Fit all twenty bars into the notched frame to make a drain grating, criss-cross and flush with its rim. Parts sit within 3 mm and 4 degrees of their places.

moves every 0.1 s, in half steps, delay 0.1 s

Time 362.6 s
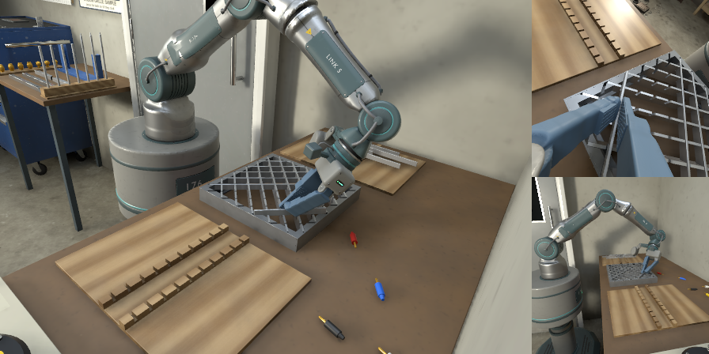C528 R518606403438578497490496599002e497506458

R500504502500500502500
hold
hold
hold
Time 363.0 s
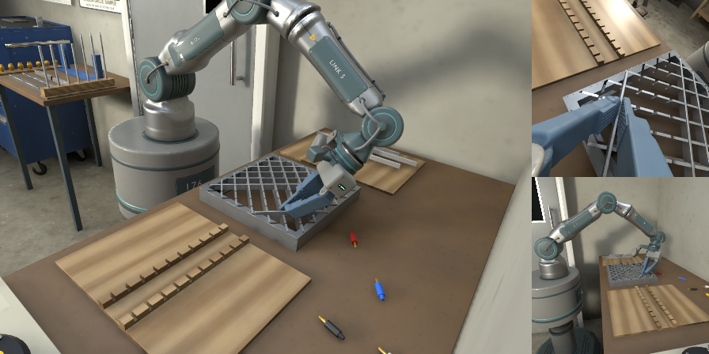C528 R519607403436577497490496599002e498508457

R498496500500500500510
R498496500500500500505
hold
hold
hold
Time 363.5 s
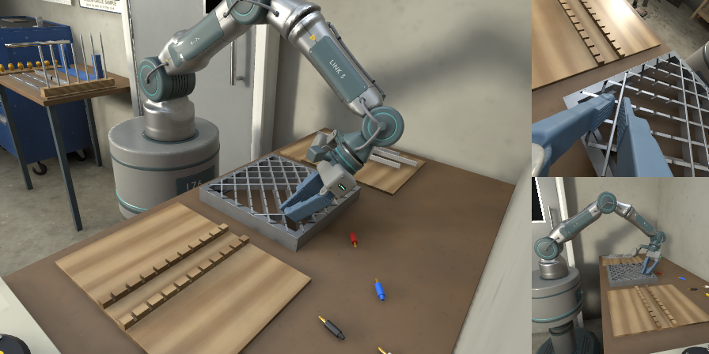C528 R519607403436577497490495599011e498508457

hold
R498496504
R499490506
R499476508
R503462510500496500500
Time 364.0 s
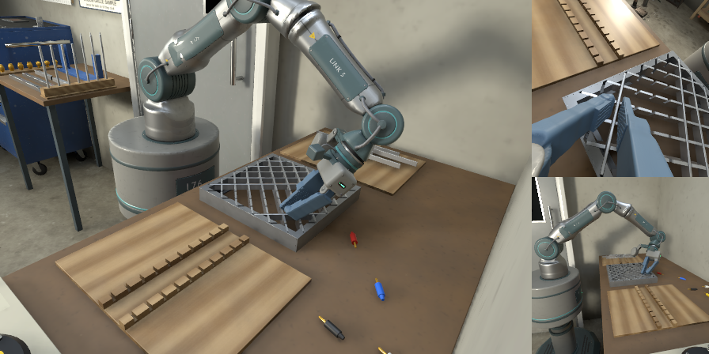C528 R519606404436577497490496599011e498507458

R518460530500480500500
R535466552498464500500
R547472573498452500500
R554478582500446500500
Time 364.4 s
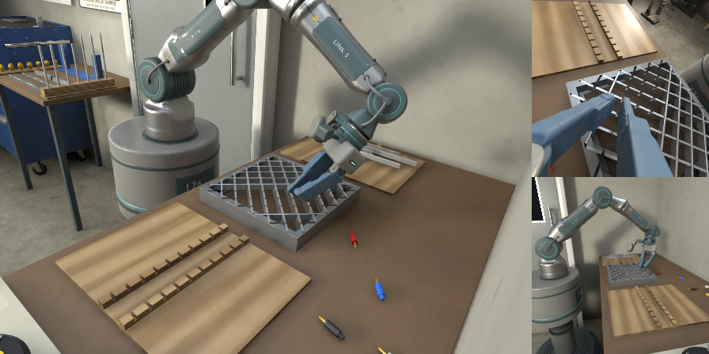C528 R524599412437577485472496596011e498501465

R557484586500444500500
R559488586500444498500
R559490586500444498500
R557492586500444498500
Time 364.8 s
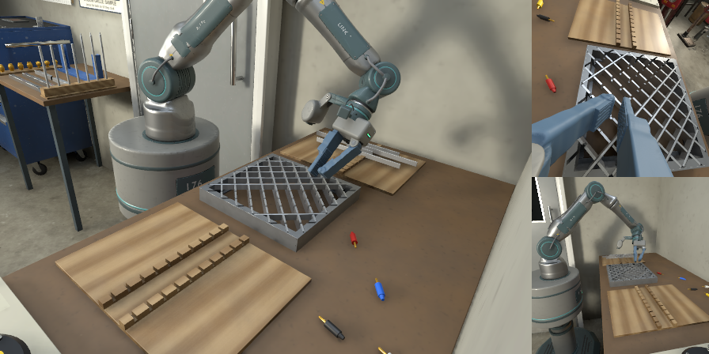C528 R539596432452576457431497572011e498490487

R557494588500444500500
R559494588502444500500
R559496588502444498500
R559496588502444498500
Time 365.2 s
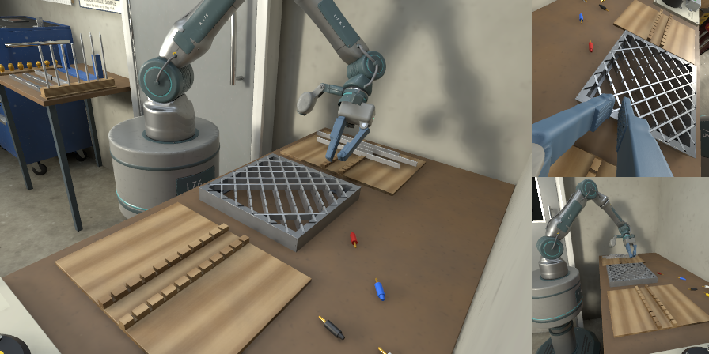C528 R550595449471576442409497542011e497487498

R559498588500444498500
R561500587500444498500
R559502590502444498500
R559502592502444500500
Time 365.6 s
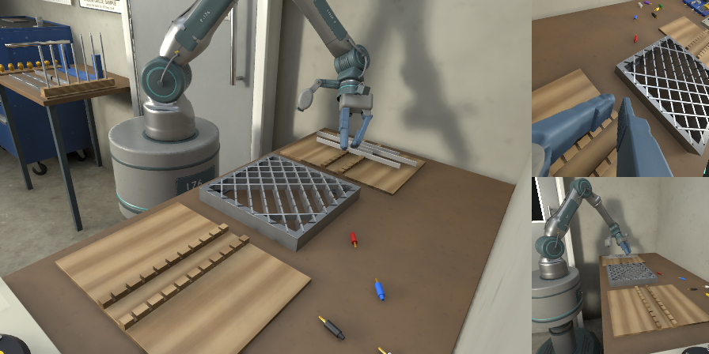C528 R564595468498576435400498501011e494484509

R559504592502444500500
R561506591502444498500
R560508594502442498500
R558510594502442498500
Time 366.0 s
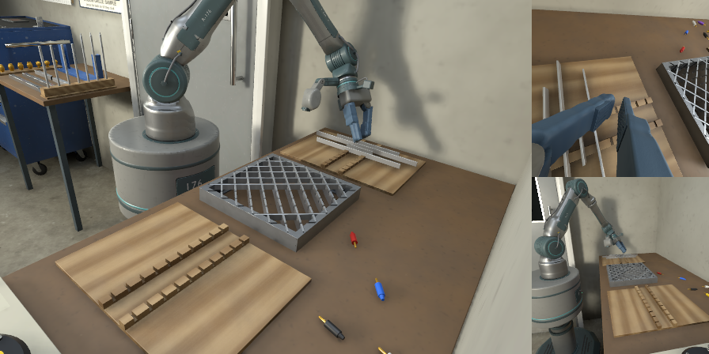C528 R578597488524576440408498460011e493483517

R557514592502444498500
R555520586502448498500
R542526565502460498500
R525528541502474500500
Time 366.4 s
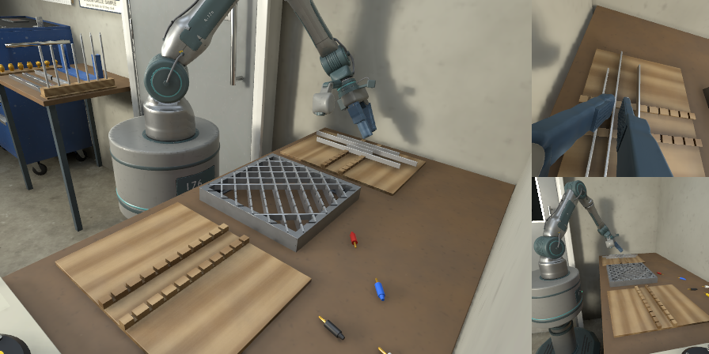C528 R590601507546576454431499428011e494484523

R510518519502488500500
hold
hold
hold
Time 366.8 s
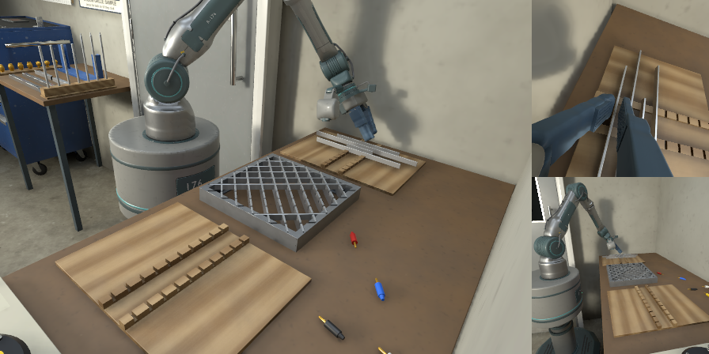C528 R592604511550576459437499422011e496486524

hold
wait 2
R496496497
hold
hold
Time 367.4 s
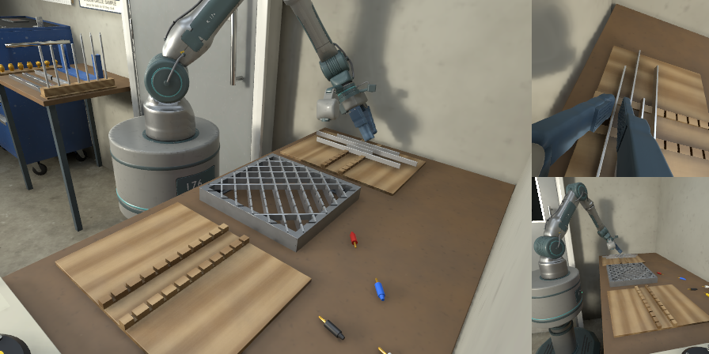C528 R592604510550576459437499423011e496486524

R498498500
hold
R498500500
R498506502500498498500
R498512502
R496516500
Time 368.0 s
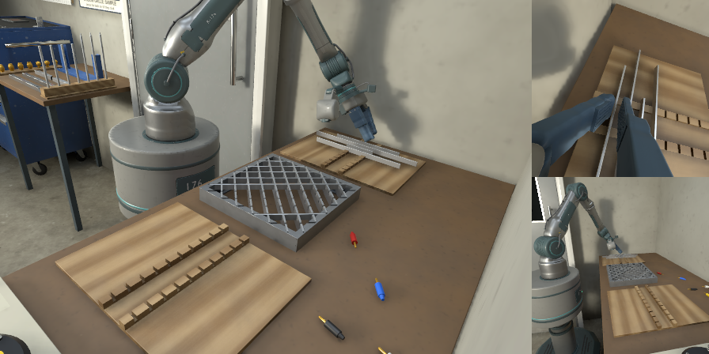C528 R592605510550576459437500422011e497486524

R498516500
R498516500
R498512502
R498508502
